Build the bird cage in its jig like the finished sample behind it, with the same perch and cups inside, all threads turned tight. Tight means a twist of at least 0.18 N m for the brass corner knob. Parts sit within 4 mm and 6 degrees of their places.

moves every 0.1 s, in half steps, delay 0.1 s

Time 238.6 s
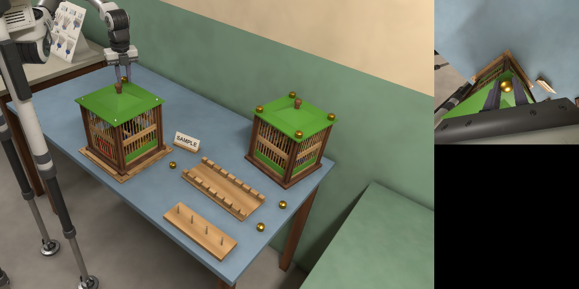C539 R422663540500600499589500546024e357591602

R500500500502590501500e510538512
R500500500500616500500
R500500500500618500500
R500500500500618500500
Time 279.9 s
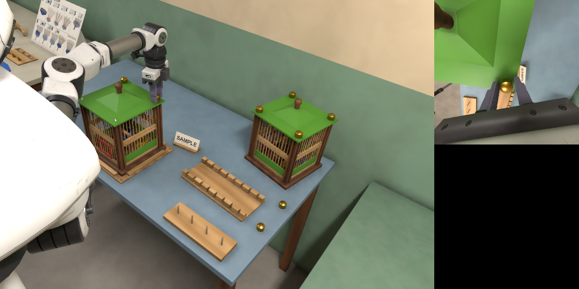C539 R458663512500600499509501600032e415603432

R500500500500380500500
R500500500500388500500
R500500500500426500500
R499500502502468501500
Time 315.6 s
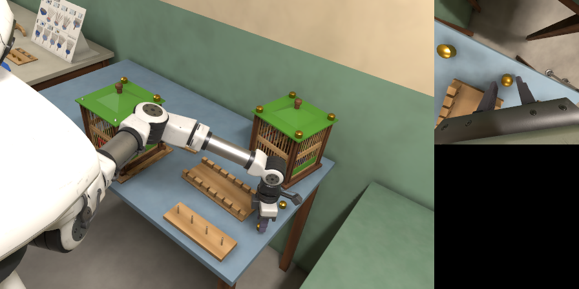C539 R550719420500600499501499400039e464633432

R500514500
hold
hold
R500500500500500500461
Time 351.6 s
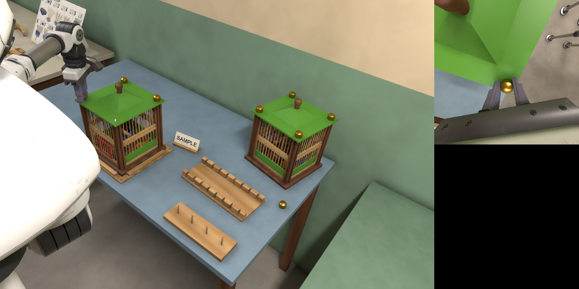C539 R395664506501600500482500402025e380611416

R499502502500562500500
R497502501500560500500
R499502502502562501500
R499502502502558501500
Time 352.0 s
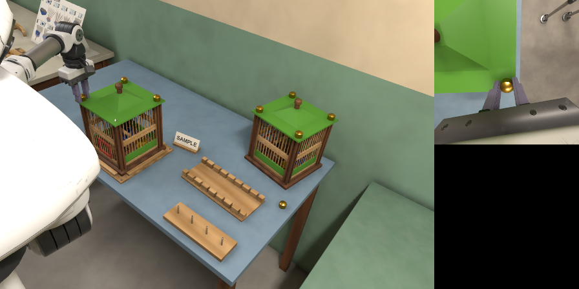C539 R395664506501600500444501417025e380611416

R499502502500540500500
hold
hold
hold
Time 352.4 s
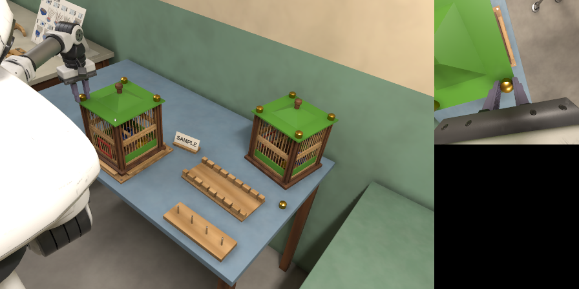C539 R395664506501600500430501428025e380611416

R502502501500520500500
R502502501500536500500
R502502501500530500500
R501502503500514500500
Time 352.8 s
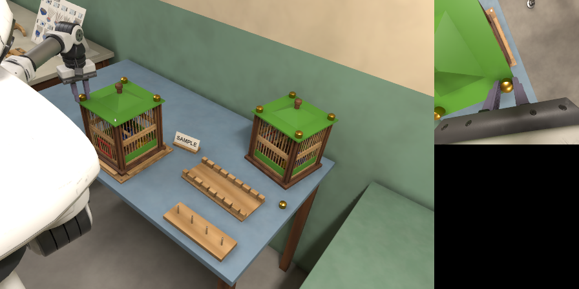C539 R394664506501600500420501440025e380611416

hold
hold
R502502501501518498500
R502502501501534498500
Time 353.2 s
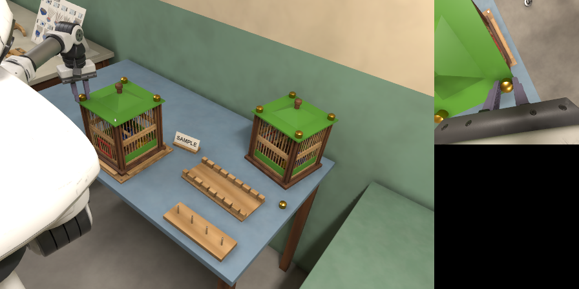C539 R394664506501600500417501445025e380612416

R502502501500530500500
R501502503500514500500
hold
hold
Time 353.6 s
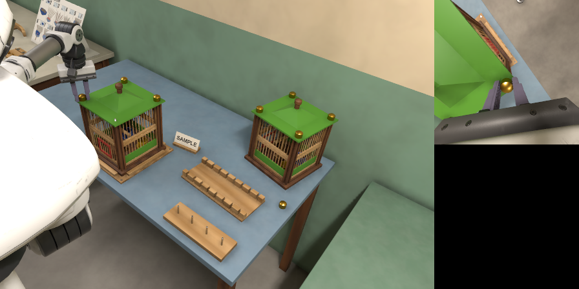C539 R394664506501600500410501457025e380612416

R501502503500520500500
R501502503500536500500
R502502501501530498500
R502502501501514498500
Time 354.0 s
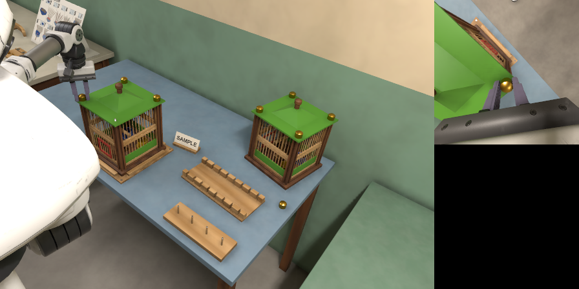C539 R394664506501600500404501471024e380612417

hold
hold
R502502501500502500515
hold
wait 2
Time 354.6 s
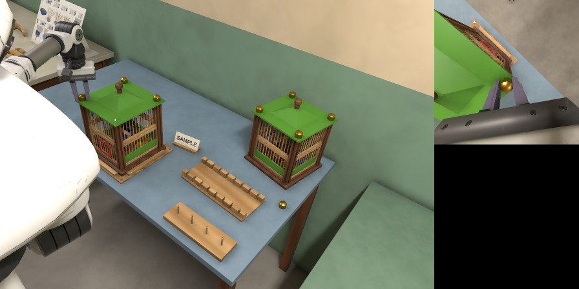C539 R395664506501600500404501473027e380612417

hold
hold
hold
hold
R498474499
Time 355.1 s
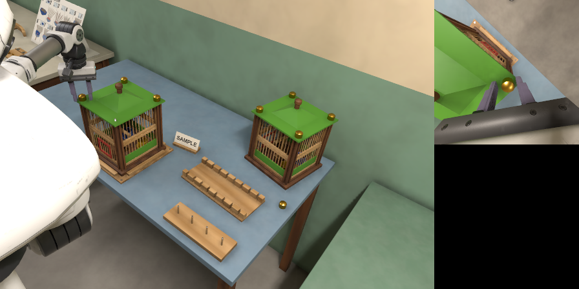C539 R395664506501600500404501473039e380612417

R498444499
R507408498502498501500
R517394494500494500500
R542394486500490500500
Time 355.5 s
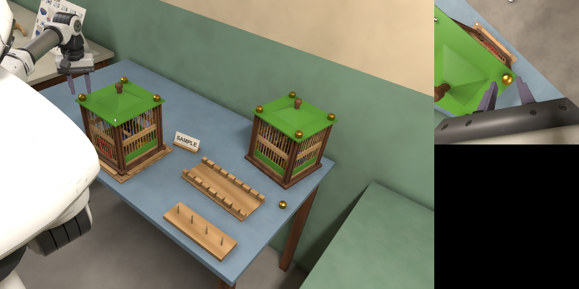C539 R395651505501600500404501472039e382604417

R565410479500488500500
R590444471500484500500
R602476465500480500500
R610508462498476499500
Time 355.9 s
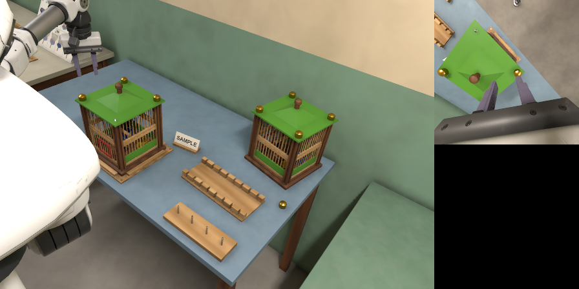C539 R409636501501600501407501463039e384597416

R610524462498476499500
R609538464501476498500
R607546465501476498500
R604550466500476500500
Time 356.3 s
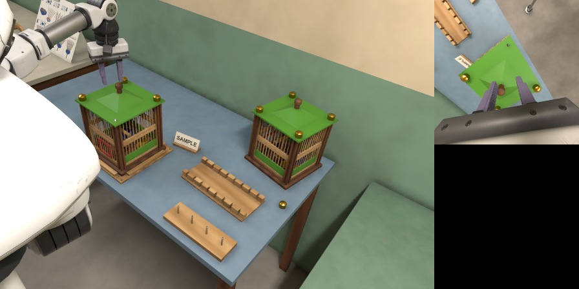C539 R431641493501600501414501448039e385598417

R602552465498476499500
R602552465498476499500
R602552465499474497500
R602550465501474498500
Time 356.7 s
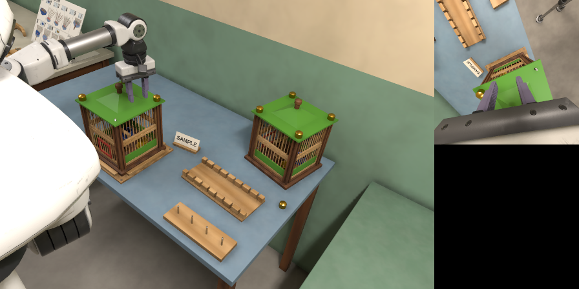C539 R452651486501600500424500435039e390601421

R602552465500476500500
R602550465500476500500
R602552465500476500500
R602550465501476498500
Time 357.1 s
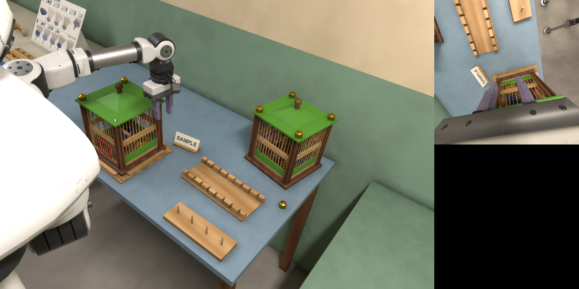C539 R472661479500600500437500423039e399604427

R603552464500476500500
R602550465500474500500
R602552465500476500500
R602550465501476498500
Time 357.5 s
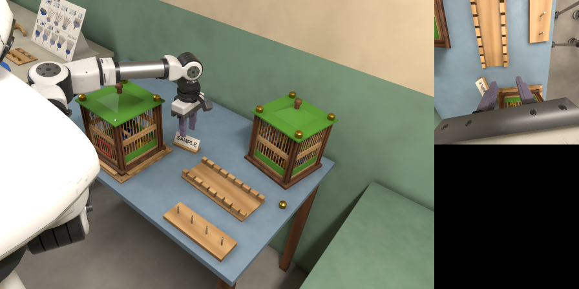C539 R493672472500600500451500413039e413608433

R602552465501476498500
R604550466500474500500
R604552466500476500500
R602550465500476500500
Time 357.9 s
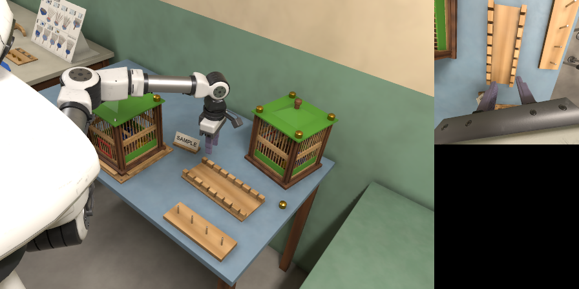C539 R513682465500600499467499406039e430613436

R600550465501476498500
R602550465501476498500
R602552465501476498500
R604552466500476500500
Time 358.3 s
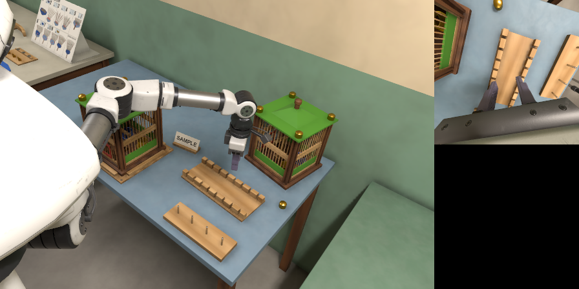C539 R533692458500600499483499402039e449619436

R602552465500478500500
R603550464502480501500
R600550465503484499500
R595546469501490498500
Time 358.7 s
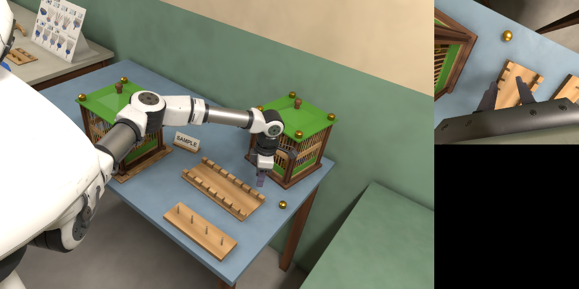C539 R554703451499600499498499400039e470626430

R583542473501494498500
R563530479
R544520484500498500500
R522510493
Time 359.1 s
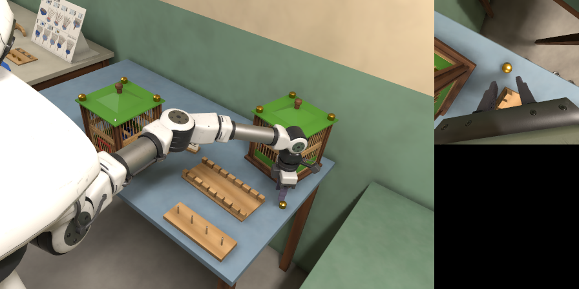C539 R569710445500600500502500400039e485632422

R509504499
R501500503
hold
hold
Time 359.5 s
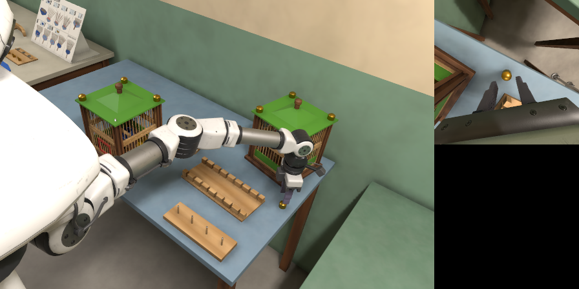C539 R571711445500600499502499400039e486632421

R500516500501500498500
R502532501
R503544499
R503544499
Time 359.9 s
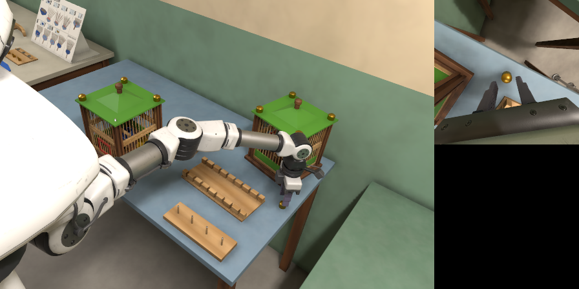C539 R571716445501600499502499400039e487635420

R500536500
R500526500
R500514500
hold
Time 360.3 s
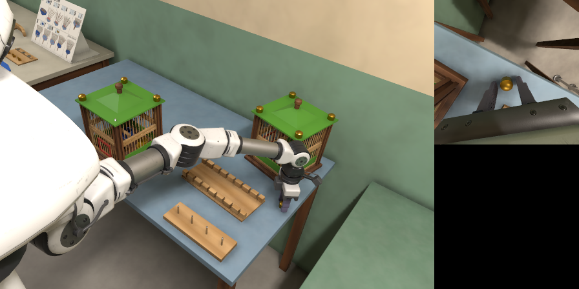C539 R571722445501600499502499400039e488638419

R500500500
R500498500500500500461
hold
R500500500
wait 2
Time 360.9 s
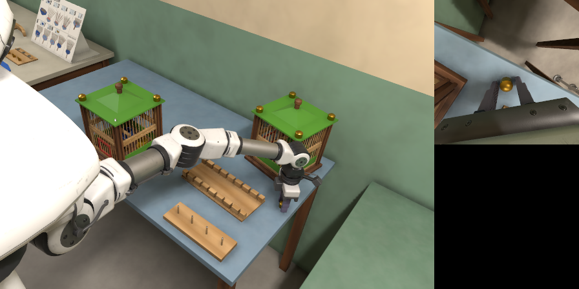C539 R571722445501600499502499400025e488638419

hold
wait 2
R500474500
R499442502
R494408504500494500500
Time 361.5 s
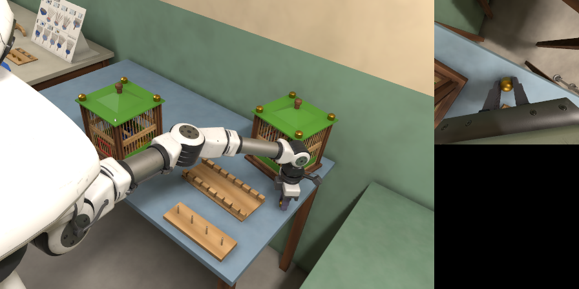C539 R571717445501600500502500400025e487636420

R484394503500484500500
R466392506500468500500
R447398510500454500500
R428412516500440500500
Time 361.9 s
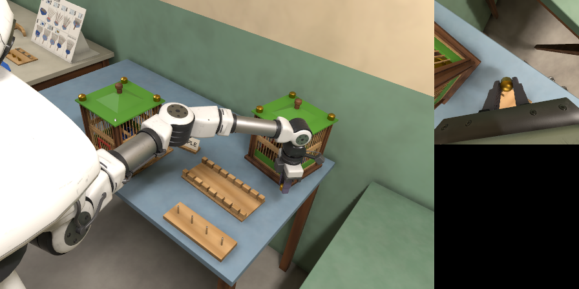C539 R565696446501600500521500402025e477623427

R418426519500432500500
R409444520497428501500
R403454520497426501500
R398464522497426501500
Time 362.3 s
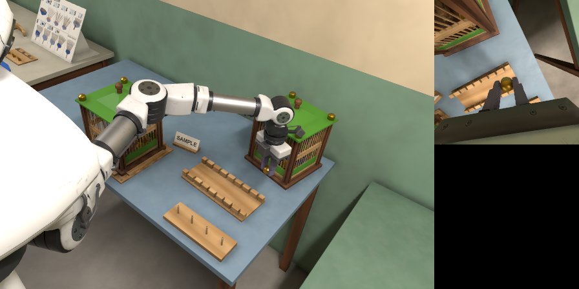C539 R548684450501600500564500423025e459613433

R397468524500426500500e398474516
R397472524500428500500e405474510
R398474522499428502500e403474503
R398472522499428502500e410466496
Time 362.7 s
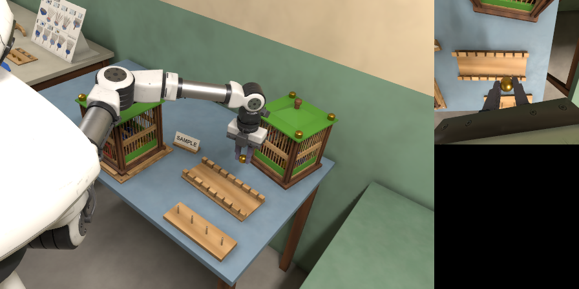C539 R528678455501600500593500464025e439608435

R395472523500426500500
R395472523500426500500
R396472521498426499500
R398472522497428501500
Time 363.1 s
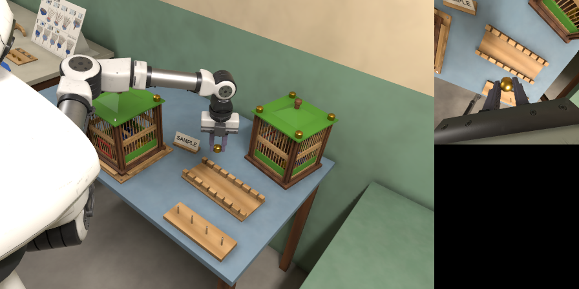C539 R507672459501600500599499514025e421601433

R397472524499428502500
R397472524499428502500
R398472522500426500500
R398474522500428500500e423490465
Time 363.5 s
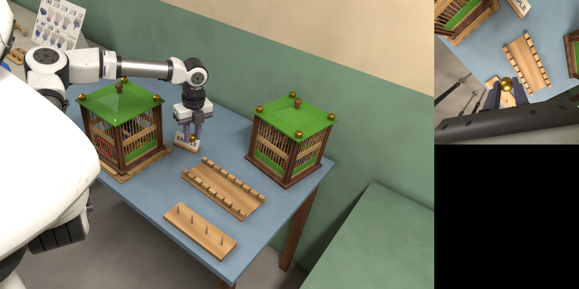C539 R486667464500600500580500560025e405594426

R397472524500428500500e423502465
R395474523500428500500e428502463
R397472524500426500500e436490459
R398472522499428502500e439504463
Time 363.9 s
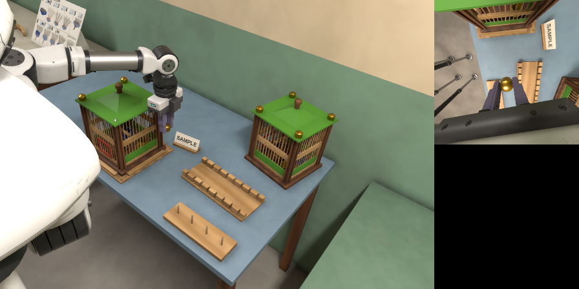C539 R466661469501600500541500591025e390594419

R397472524499428502500e444504462
R394474522500432500500e449496460
R393472524500440500500
R398472522500456500500
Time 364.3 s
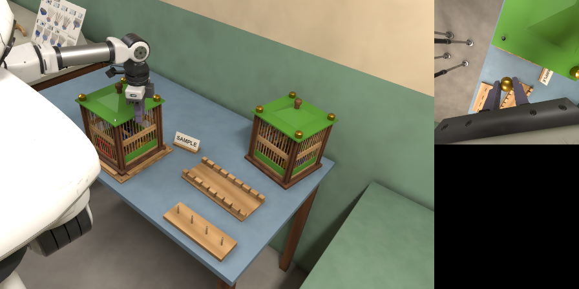C539 R445656473501600500495500600025e380593410

R409476520500472500500
R432482516500486500500
R453488511500494500500
R476494506
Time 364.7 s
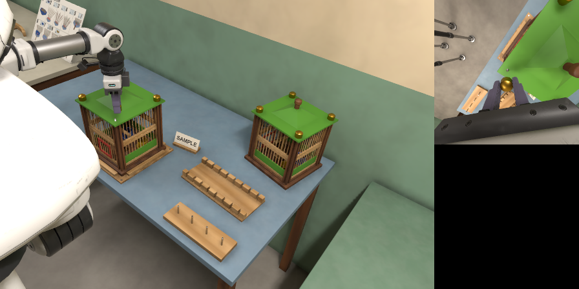C539 R430652477501600500481501598025e375592405

R490498503499500502500
R500498500
hold
hold
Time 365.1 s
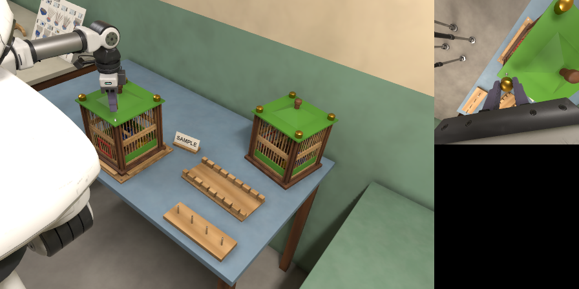C539 R429651477500600499481501598025e375591405

R500518500
R498536499
R498544499
R500536500
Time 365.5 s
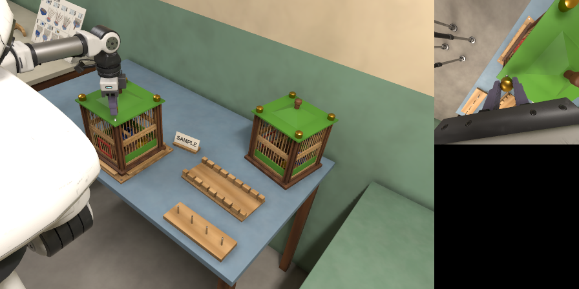C539 R429657477500600499481501598025e374594405

R500528500
R500520500
R500514500
R500510500
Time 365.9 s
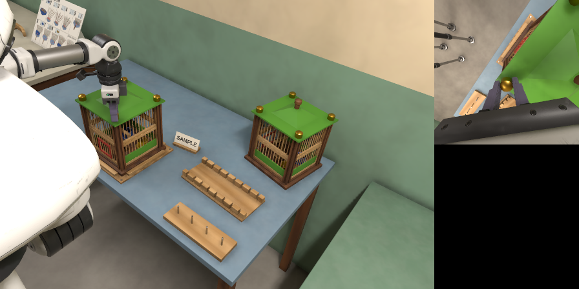C539 R429661477500600499481501598025e374596406

R500506500
hold
hold
R500500500500544500500
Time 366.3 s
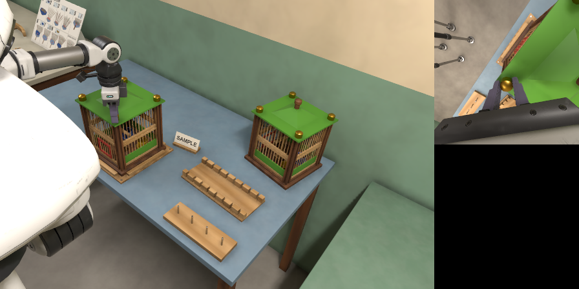C539 R429662477500600499481501598025e373596406

R500502500498590499500
R500502500498616499500
R500502500499618497500e492532504
R500502500499618497500
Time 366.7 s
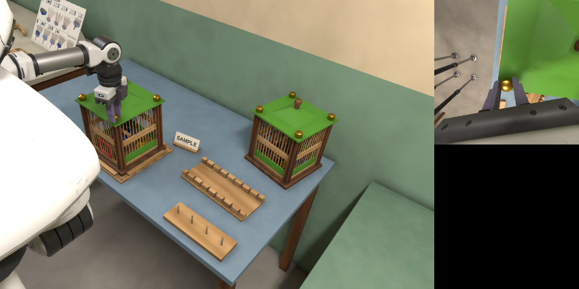C539 R429662477500600499548501588025e372600407

R500502500498618499500
R500502500500618500500
R500502500500618500500
R500502500498618499500
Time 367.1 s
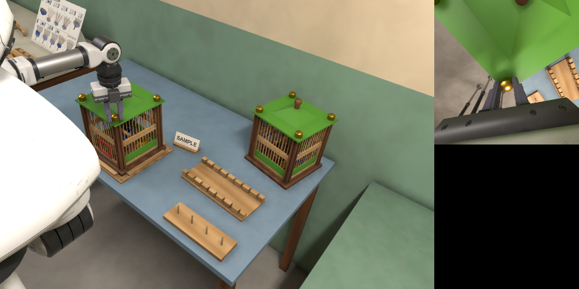C539 R429662477500600499597500526025e372604407

R500502500498618499500
R502502501498618499500
R502502501499618497500
R502502501499618497500
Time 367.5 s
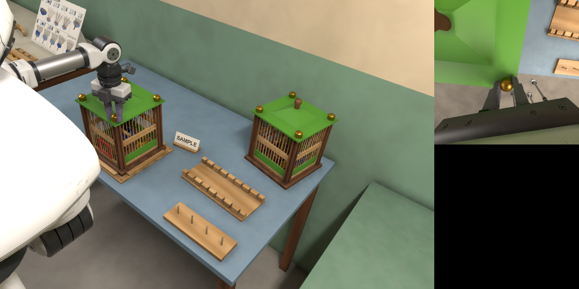C539 R429662477500600499585500448025e371608408

R502502501499618497500
R502502501500618500500
R502502501498618499500
R502502501499620497500
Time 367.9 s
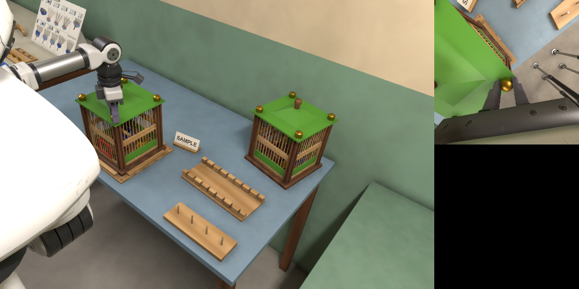C539 R429662477499600499521499402025e371610408

R502502501499620497500
R502502501498618499500
R502502501498618499500e499516502
R502502501498618499500
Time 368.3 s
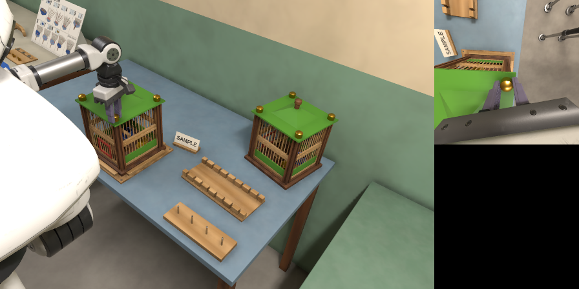C539 R429662477500600499444499417025e371613408

R502502501498618499500
R502502501500618500500
R502502501498618499500
R500502500498618499500
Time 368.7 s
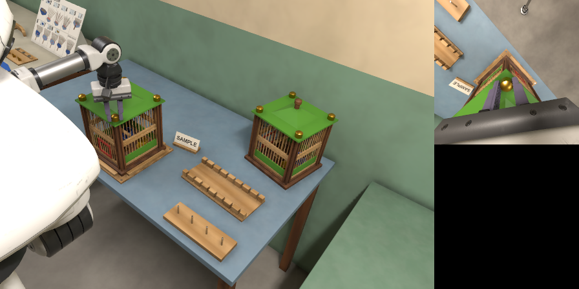C539 R429662477500600500401500484025e371615409

R500502500498614499510
R500502500501590498508
R502502501500558500500
R500500500500522500500
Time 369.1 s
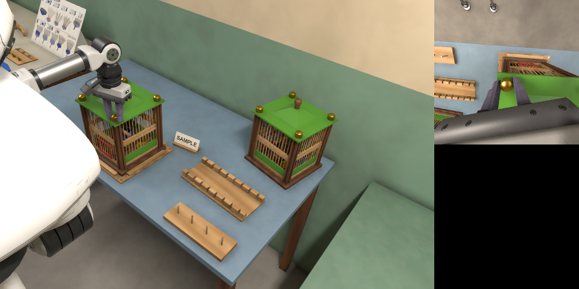C539 R429663477500600500410500545035e371616409

R500500500500492500500
R500500500500448500500
R500500500500408500500e500500500
R500500500500386500500
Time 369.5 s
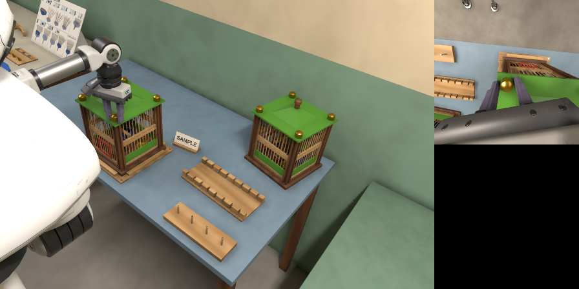C539 R429663477500600499401500517033e371616409

R500500500502380501500
R500500500502380501500
R500498500502380501500
R500500500500382500500
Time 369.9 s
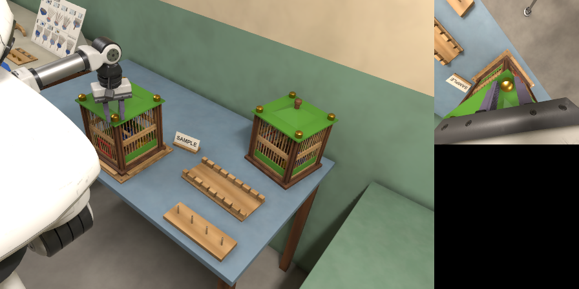C539 R429662477500600500420500439033e371614408

R500500500500382500500
R500500500500380500500
R500500500500380500500
R500500500502380501500
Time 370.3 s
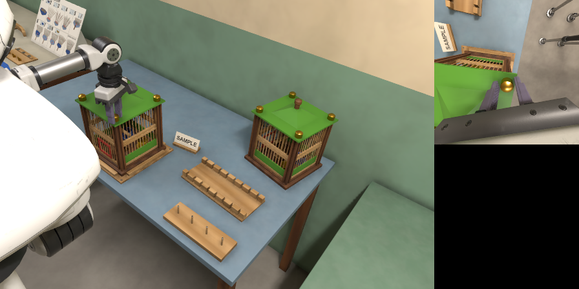C539 R429662477500600499490499401033e371612408

R500500500502380501500e499494497
R500500500500380500500
R500500500500380500500
R500500500500382500500
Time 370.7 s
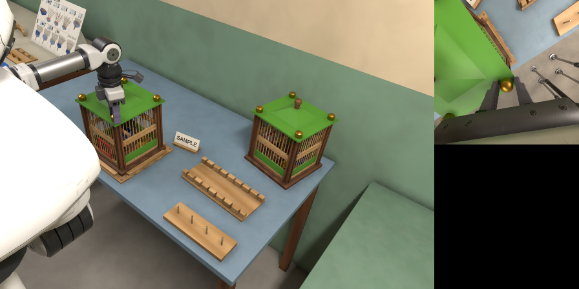C539 R429663477500600499566499425033e371610408

R500500500502382501500
R498500499502380501500
R500500500502380501500
R500500500500380500500
